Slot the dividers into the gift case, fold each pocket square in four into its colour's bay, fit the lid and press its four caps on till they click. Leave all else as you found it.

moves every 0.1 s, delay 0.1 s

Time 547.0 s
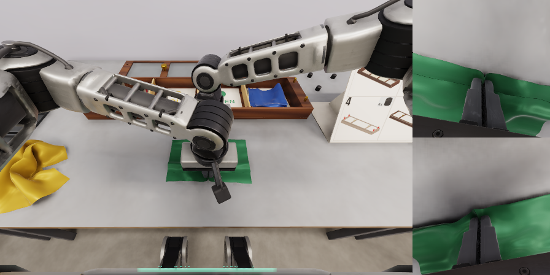C552 R501601321500599490600500500002e566522307 L501601297500599511400500500002e431537306 E500552

R500488500 L500488500
R500488500 L500488500
R500487499 L500487500
R500482500e501488498 L500483501e499487501
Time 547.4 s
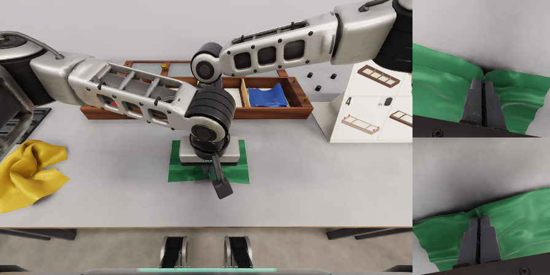C552 R501596321500599490600500500002e567519306 L501596297500599511400500500002e431534306 E500552

R501477501e502485497 L500478502
R501476501e503487497 L501475501
R501476501e503489497 L501475501
R500475501e501489497 L501476501499500500500
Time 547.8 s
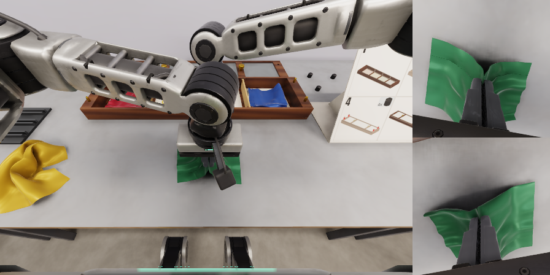C552 R502586321500599490600500500002e568513305 L501586297500599511400500500002e431528306 E500552

R500475501e502488496 L501476501
R501476502e502488496 L501476501
R501476502e501490497 L501476502
R502477502500502500500e502491497 L500477503500502500500
